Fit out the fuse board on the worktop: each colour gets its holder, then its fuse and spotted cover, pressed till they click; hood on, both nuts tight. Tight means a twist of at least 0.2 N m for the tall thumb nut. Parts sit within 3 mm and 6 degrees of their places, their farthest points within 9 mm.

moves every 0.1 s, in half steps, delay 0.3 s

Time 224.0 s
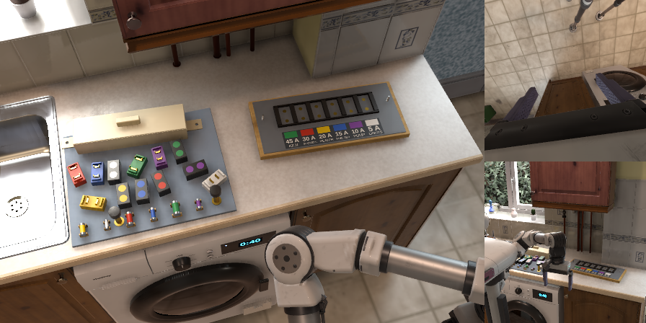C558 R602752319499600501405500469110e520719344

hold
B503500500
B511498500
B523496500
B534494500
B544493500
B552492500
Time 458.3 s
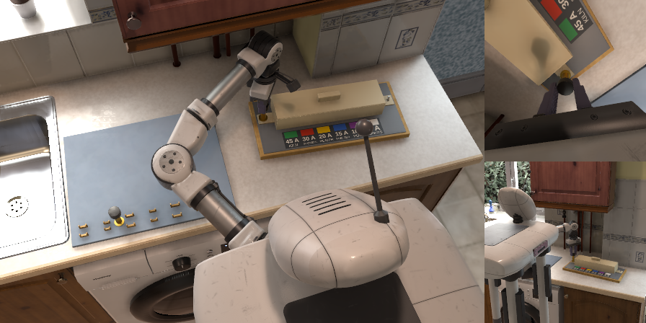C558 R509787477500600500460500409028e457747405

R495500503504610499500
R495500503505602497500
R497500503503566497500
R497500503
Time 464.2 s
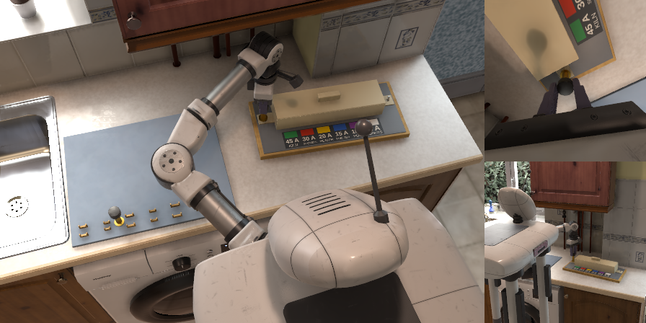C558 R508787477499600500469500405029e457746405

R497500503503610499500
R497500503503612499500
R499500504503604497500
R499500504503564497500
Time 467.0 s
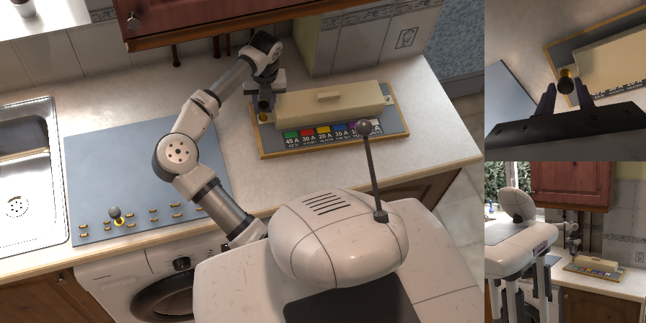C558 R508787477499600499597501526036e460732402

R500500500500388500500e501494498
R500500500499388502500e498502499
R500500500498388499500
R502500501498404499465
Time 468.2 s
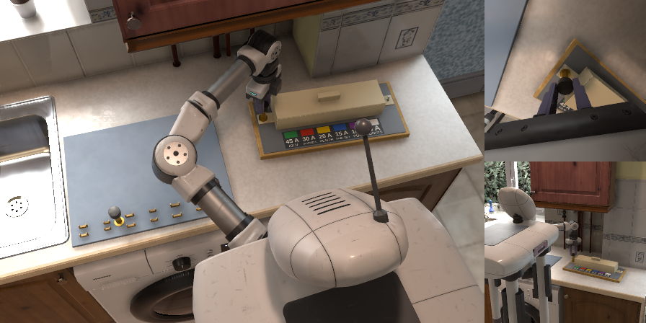C558 R508787477500600498566502575028e459736403

R498500499503612499500
R498500499503610499500
R498500499501610498500
R498500499501612498500
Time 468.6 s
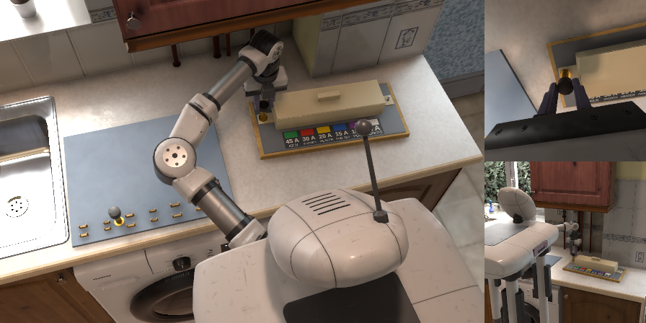C558 R508787477498600498600502500028e459740404

R498500499501612498500
R498500499501612498500
R498500499501612498500
R498500499500610500500e498504499
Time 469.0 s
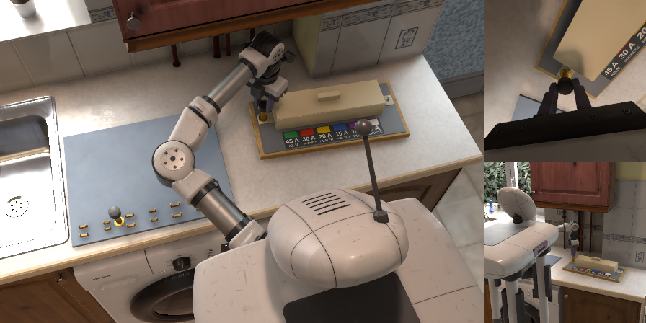C558 R508787477498600500567502426028e458744405

R499500502500610500500e499488496
R499500502502612501500
R499500502502612501500
R499500502502612501500
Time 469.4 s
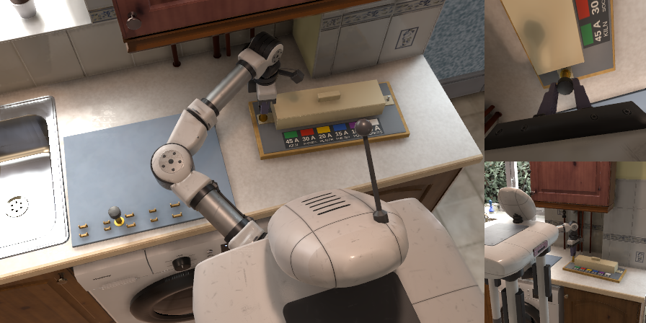C558 R508787477499600501490501400028e457745404

R499500502503612499500
R499500502503610499500e497500497
R499500502503610499500e496488492
R500500500503604499500
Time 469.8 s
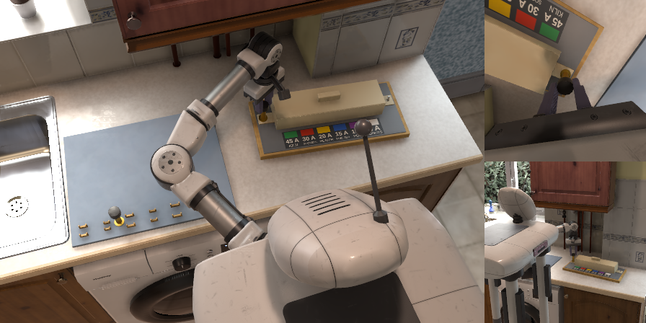C558 R508787477500600501426500433028e457747405

R500500500503566499500
R500500500503524499500
hold
hold
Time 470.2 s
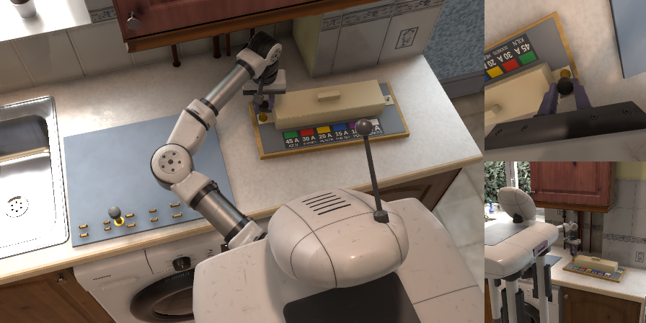C558 R508787477500600500400500506028e457746404

R500500500499454497510
R500500500499406497507
R499500502499390497500
R499500502499390497500
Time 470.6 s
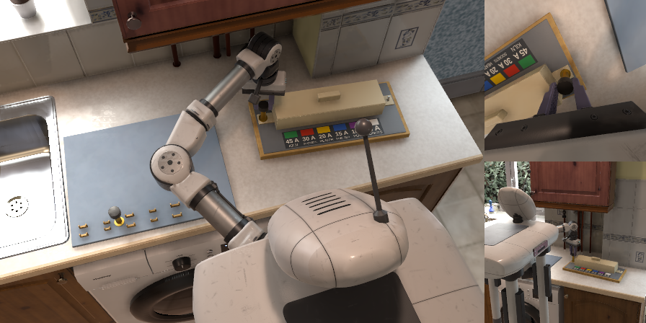C558 R508787477500600501400500494028e457746404

R499500502498388499500
R500500500498388499500
R501500498500388500500
R501500498500388500500
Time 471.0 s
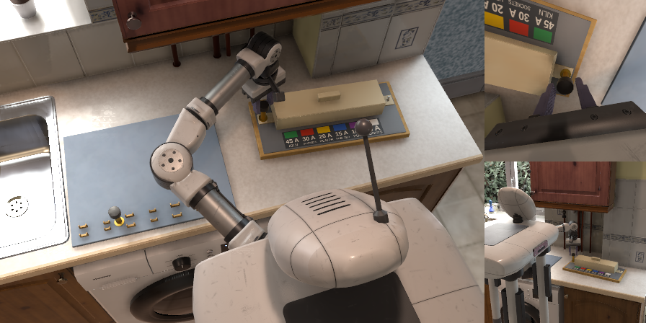C558 R508787477500600501429501429036e457743404

R500500500500390500500
R500500500498390499500
R500500500498388499500
R500500500500388500500
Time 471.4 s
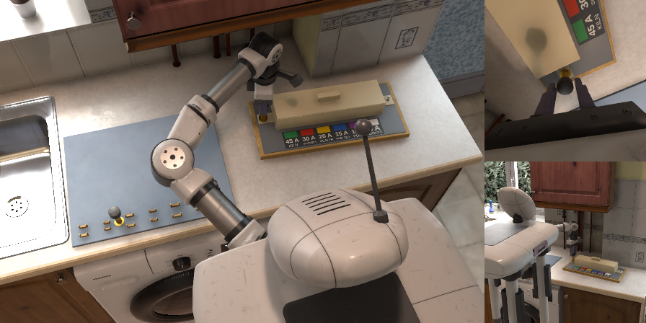C558 R508787477499600501515501401035e458737402

R500500500500388500500
R500500500500390500500e504490499
R500500500498390499500e500502500
R500502500498388499500
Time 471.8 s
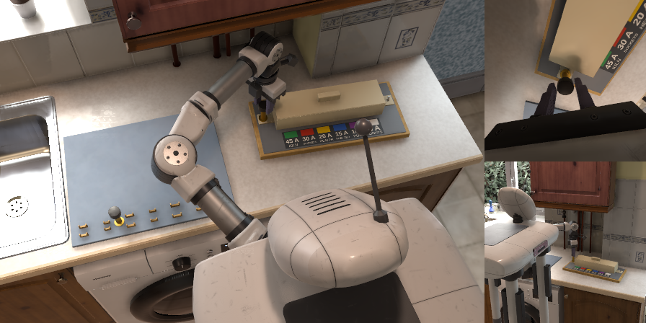C558 R508787477499600500578501437035e459733402

R500500500500388500500e500498500
R501498498500390500500e497508501
R500500500498390499500
R500502500498388499500e499504502
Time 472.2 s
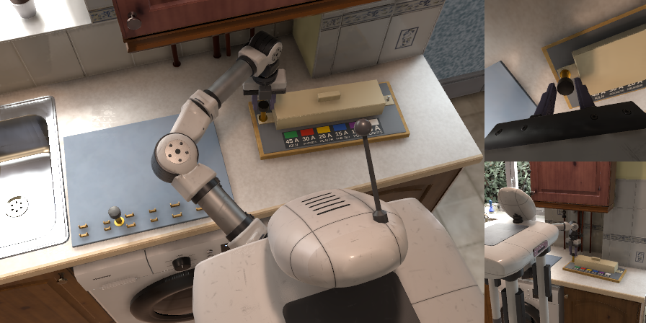C558 R508787477499600499599501516035e460731402

R500498500497388501500e497506501
R500500500498388499500
R500500500500388500500e499500497
R500500500499404502465e497508501
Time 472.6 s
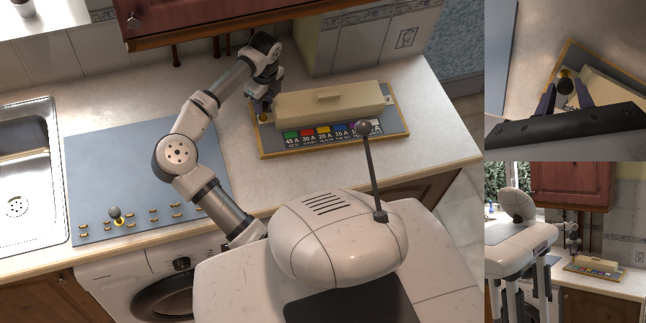C558 R508787477500600499555501584035e460732402

R500500500500482500500
R500500500500566500500
R500500500500604500500
R500500500500610500500
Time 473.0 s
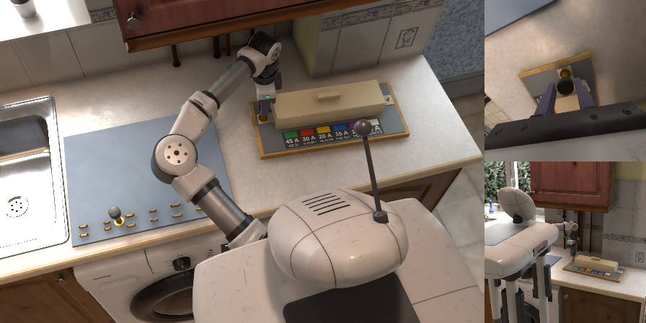C558 R508787477501600499493501600035e459733402

R500500500502612501500
R500500500502612501500
R500500500503612499500
R500500500503612499500
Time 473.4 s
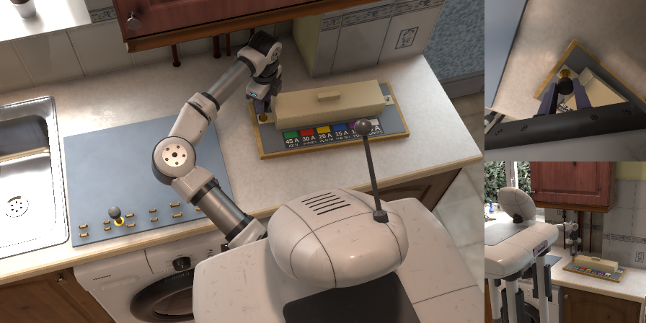C558 R508787477500600499567501574028e459738403

R500500500503612499500
R500500500503612499500
R500500500503610499500
R500500500503610499500
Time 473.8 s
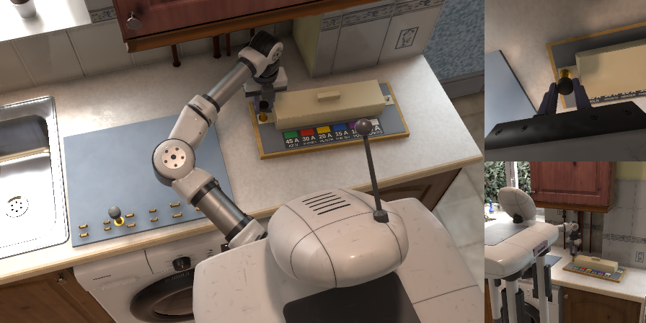C558 R508787477499600499600501500028e458741404

R500500500503612499500e494524500
R500500500503612499500
R500500500503612499500e497492495
R500500500502612501500
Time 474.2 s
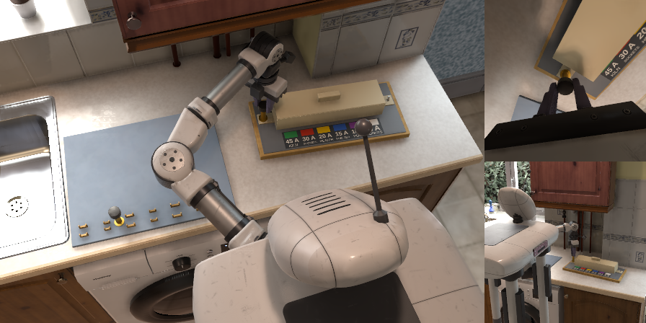C558 R508787477499600500567501426028e458746405

R500500500502612501500
R499500502502612501500
R499500502503610499500
R500500500503610499500e498506499
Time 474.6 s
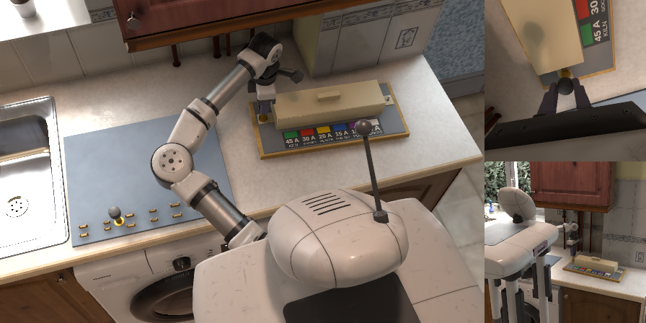C558 R508788477499600500500500400028e457745404

R500500500503612499500e495486490
R500500500503612499500
R500500500503612497500
R500500500503604497500
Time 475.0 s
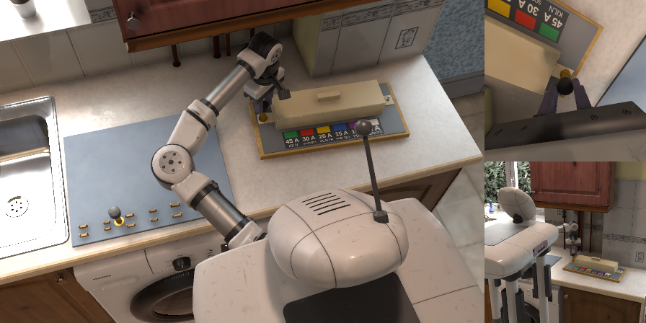C558 R508788477500600500419499441028e457746405

R500500500503564497500
R502500501501524496500
hold
hold
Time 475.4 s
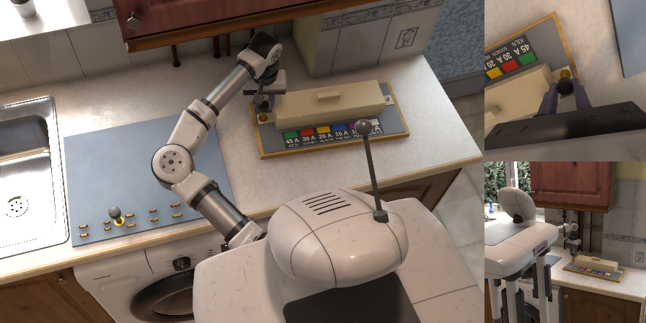C558 R508788477500600500400500506028e457748405

R500498500501452496510
R500498500501406496507
R500498500501390496500
R500498500499388496500
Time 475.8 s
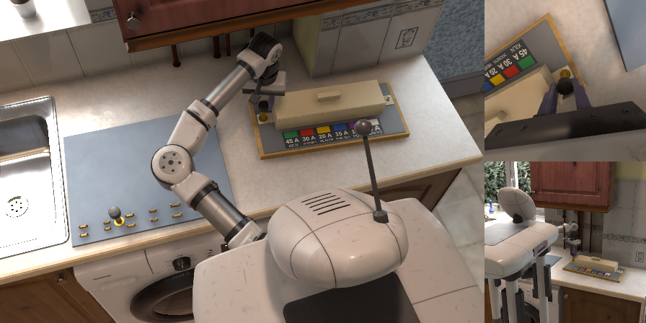C558 R508788477500600500400500504028e457748405

R500500500499388497500
R499502502498388499500
R500500500500390500500
R500500500500390500500
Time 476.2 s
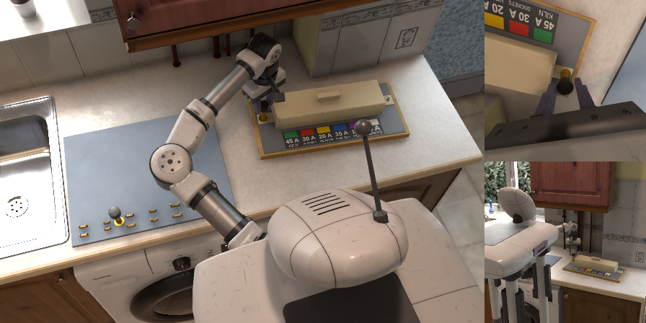C558 R508787477500600501437501422035e457744403

R500500500498388499500
R500500500498388499500
R500500500500388500500
R501500498500388500500
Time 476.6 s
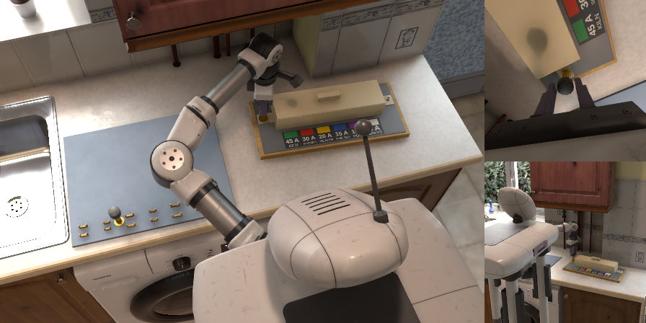C558 R508787477499600501515501401035e458739403

R498500499498388499500
R500500500498390499500
R500500500500390500500
R500500500500388500500e502498501
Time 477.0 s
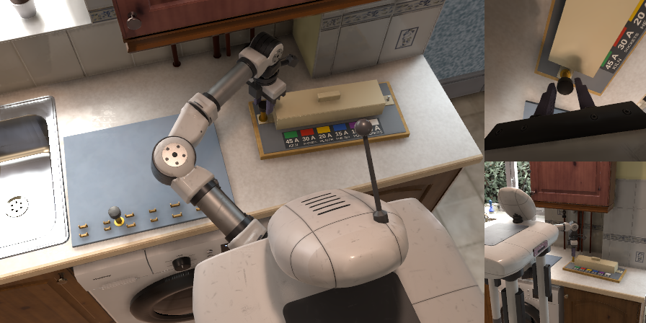C558 R508787477499600500584501446035e459734402

R501500498498388499500e499506502
R500500500498388499500e502498501
R500500500499388502500e499504502
R500500500500390500500
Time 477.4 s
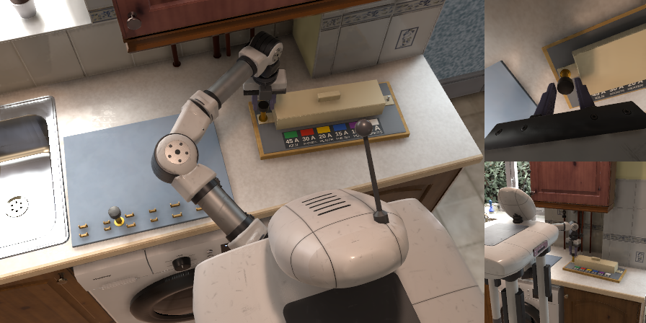C558 R508787477499600499599501516035e460732402

R500500500498390499500e501494498
R500500500498388499500e497506501
R502500501498388499500
R500500500498404499465
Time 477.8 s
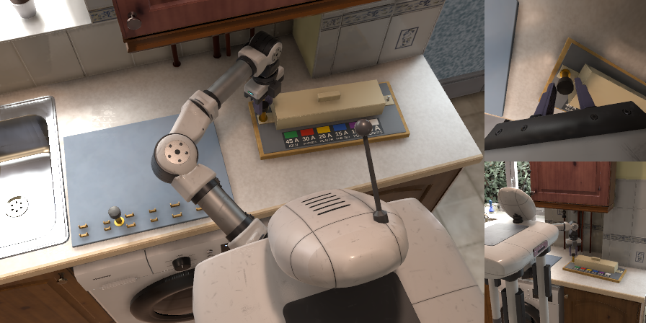C558 R508787477500600499546501589035e460731401

R500500500500482500500
R500500500502564501500
R500500500502604501500e493530508
R500500500502612501500
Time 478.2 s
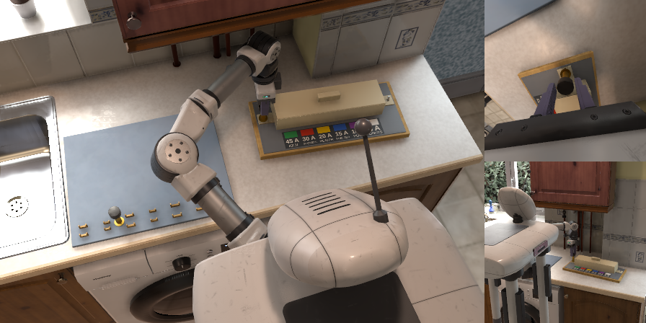C558 R508787477501600499493501600035e460731401

R500500500502612501500
R500500500502612501500
R500500500502612501500
R500500500503610499500
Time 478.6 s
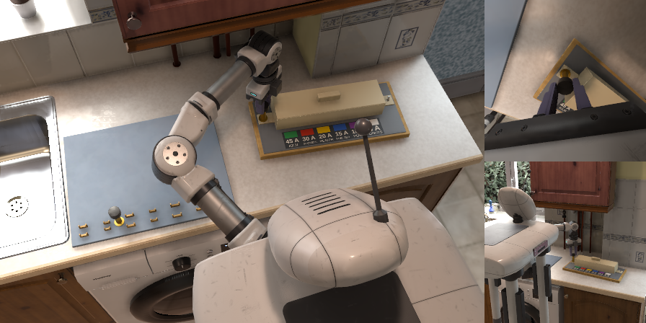C558 R508787477500600498567502574029e459736403

R500500500503610499500
R500500500503612499500
R500500500503612499500
R500500500503612499500
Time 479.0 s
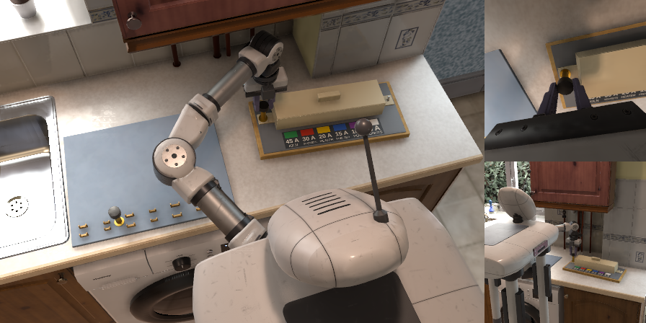C558 R508788477498600498600502501029e459740404

R499500502503612499500
R499500502503612499500
R500500500503612499500
R500500500503610499500
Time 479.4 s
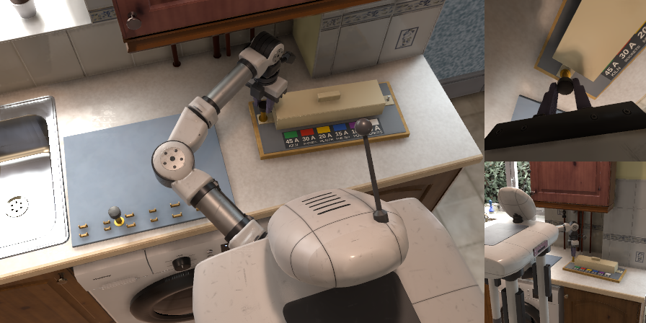C558 R508788477498600500574501433029e458743404

R500500500503610499500e496500494
R502500501503612499500
R502500501503612499500
R502500501503612499500
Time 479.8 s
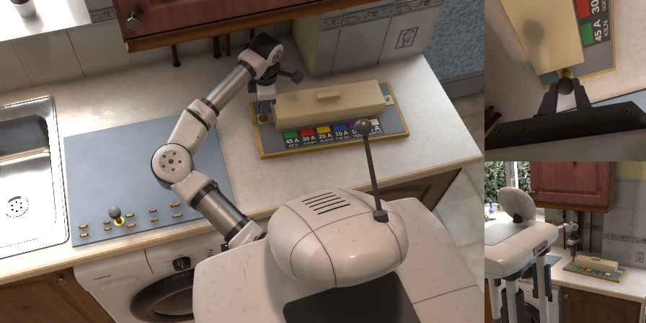C558 R508788477499600501490501400029e457746405

R500500500501612496500
R500500500500464500500
hold
hold
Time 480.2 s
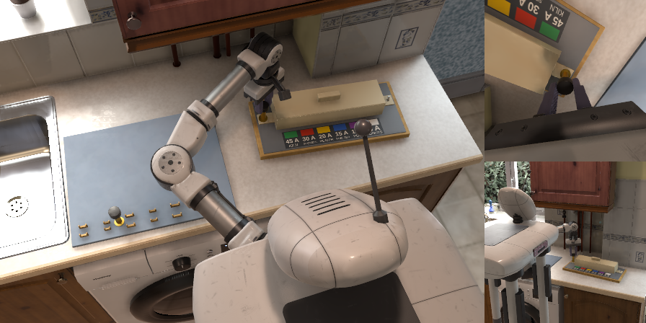C558 R508788477500600501427500431029e457747405

hold
hold
R500500500500508500500
R500500500500518500500
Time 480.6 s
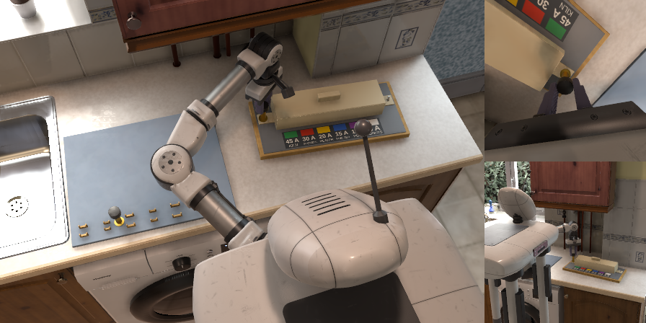C558 R508788477499600501446500416029e457747405

R500500500500518500500
hold
hold
R501500498500506500510
R501500498500506500509
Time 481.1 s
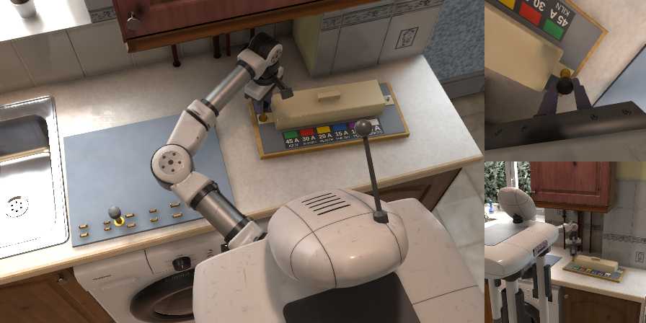C558 R508788477499600501441500419029e457747405

hold
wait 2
R500500500
R499498502
R500484500e503478497
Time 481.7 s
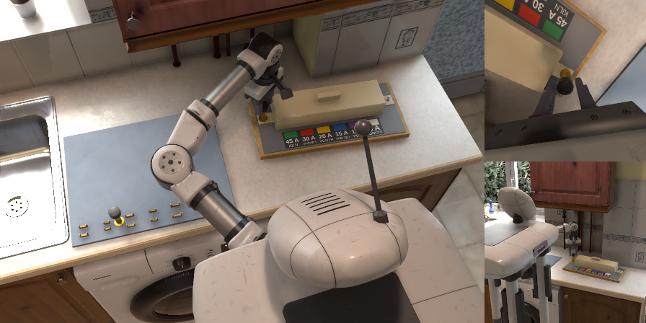C558 R508788477499600501439500420038e457747405

R497468497500500500500e503458491
R475460479500492500500e487460470
R450464460500482500500
R428478443500472500500
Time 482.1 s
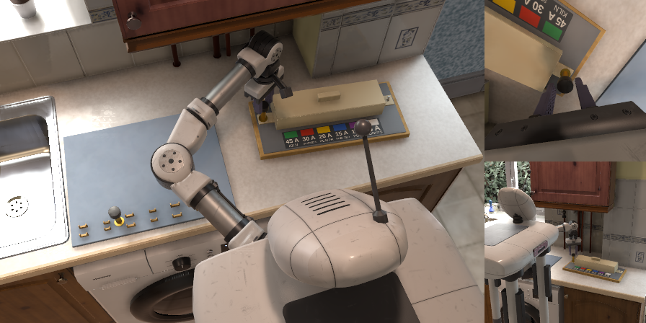C558 R508784477499600501439500421038e458742404

R418490435500466500500
R416498430498460499500
R416498430498456499500
R416500430500454500500
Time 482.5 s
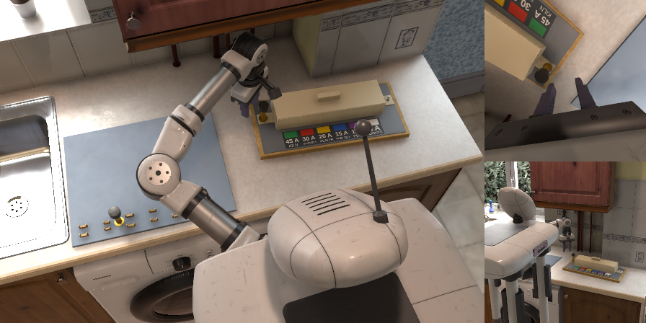C558 R494779465499600501455500411038e448739389

R416500430500450500500
R416500430498448499500
R415500432498446499500
R415500432498446499500
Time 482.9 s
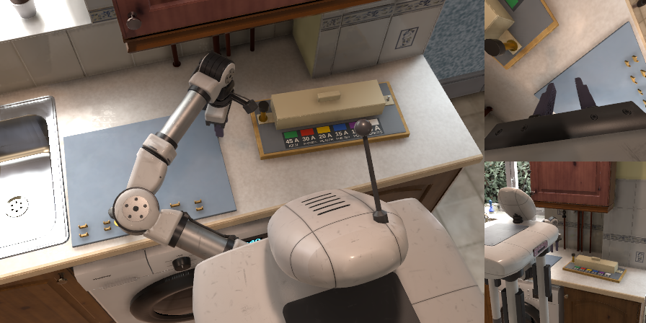C558 R478779451499600501484501401038e441739374

R416500430498446499500
R416500430498446499500
R415500432500446500500
R415500432500448500500
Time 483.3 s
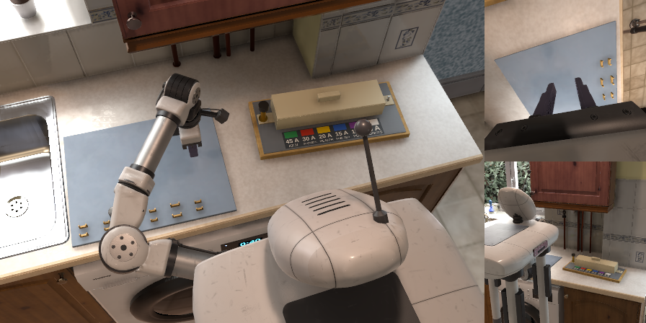C558 R457779434500600500529500404038e437738348

R416500430498452499500
R414500429498454499500
R415500432500456500500
R417502432499462502500
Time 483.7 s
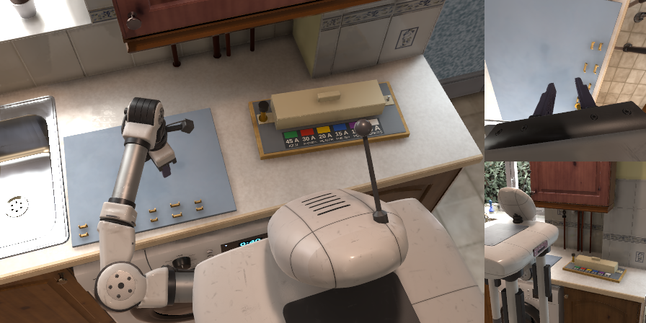C558 R439779418500600500564500423038e438739330

R420506436499466502500
R434516446500474500500
R450524460500482500500
R470528477499490502500
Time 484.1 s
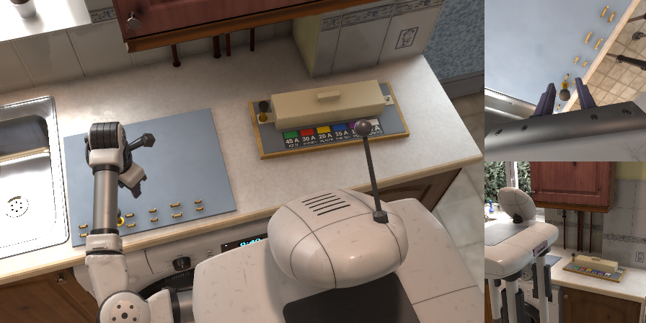C558 R423779405500600500582500443038e440739320

R487526489
R497516497
R500504500500500500500
hold
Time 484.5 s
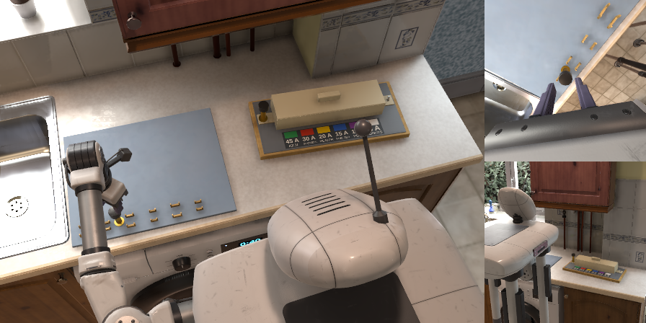C558 R414784397500600500588500453038e442742314

R500500500
R500502500
R502510501500502500500
R502520501
R502528501500502500500
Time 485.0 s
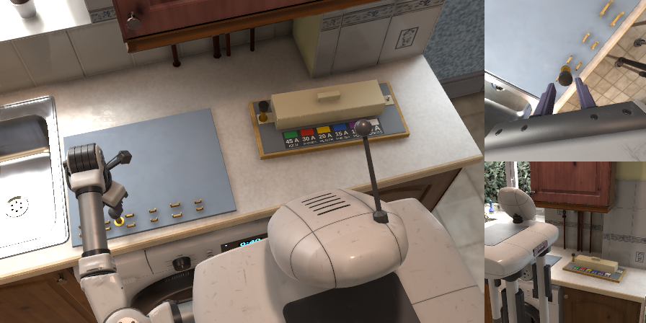C558 R414786397500600500588500453038e442743313

R502530501
R500522500
R500514500
R500506500
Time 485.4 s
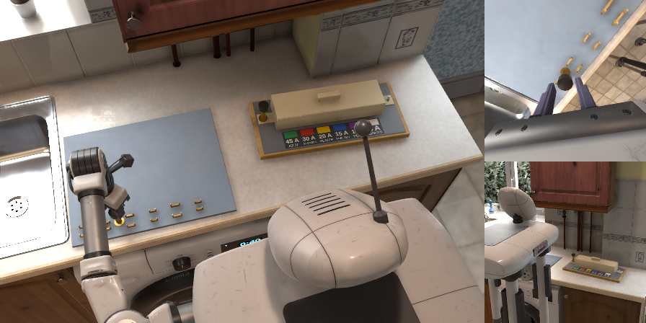C558 R414791397500600500588500452038e441746313

hold
R500500500500500500463
hold
hold
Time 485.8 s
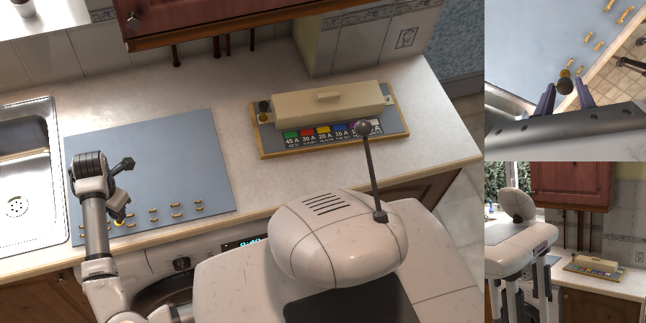C558 R414793397500600500588500452038e441747312

hold
hold
hold
hold
hold
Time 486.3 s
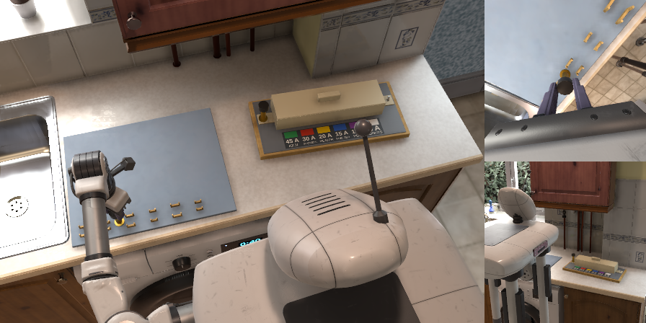C558 R414793397500600500588500452028e441747312

R500484500
R502464501500498500500
R508438503500494500500
R518422508500488500500
R543424523500484500500
R569438533498480499500
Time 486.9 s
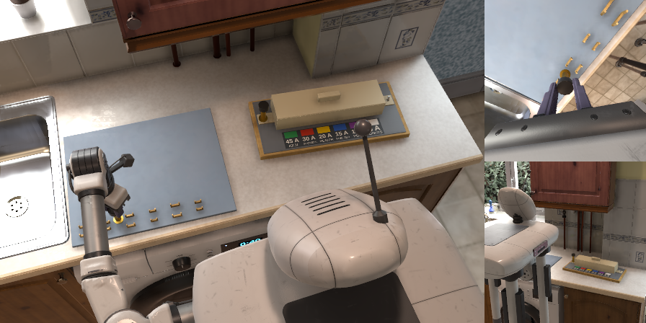C558 R414788397500600500588500453028e441745313

R587464542498478499500
R596486547501476498500
R597496549501474498500
R597500549501474498500
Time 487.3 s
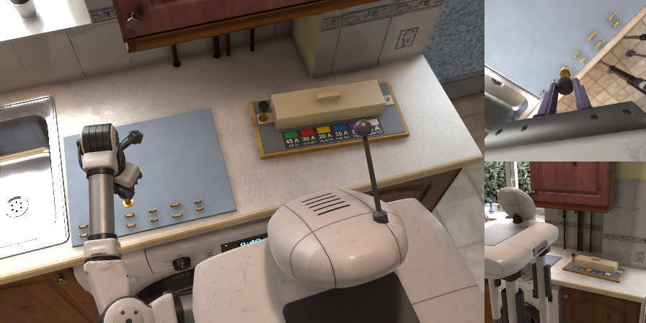C558 R428773404500600499594500467028e443733318

R598500547500472500500
R598500547500470500500e492490556
R598500547501470498500e489500566
R598500547501468498500e486510573
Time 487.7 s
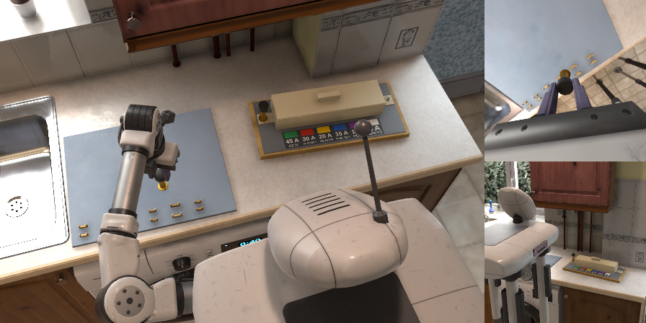C558 R447772414500600500599500484028e443729324

R598498547501466498500e494500580
R597500549499466497500e497502585
R596500549498466499500e504496590
R596500549500466500500e506504595
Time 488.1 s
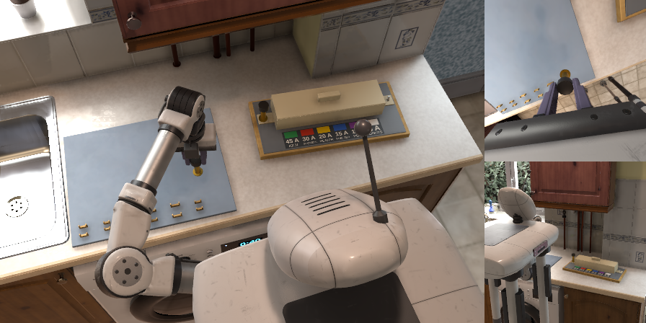C558 R471772426500600500599500511028e441727342

R598500547500464500500e515498594
R598500547500464500500e520504597
R597498549500464500500e529500598
R597500549501464498500e534506600
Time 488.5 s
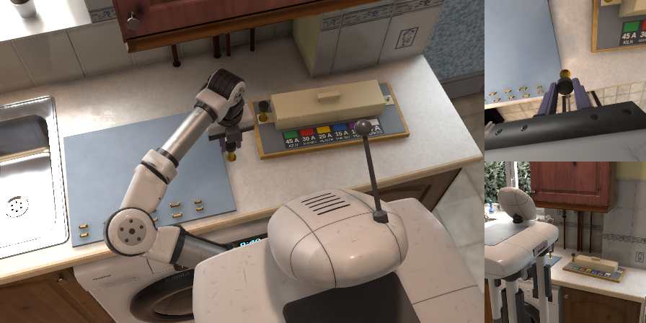C558 R492772437500600499593500536028e443726363

R598500547501464498500e543498592
R596500547500464500500e549502592
R596498549500464500500e556506592
R597500549500466500500e565494583
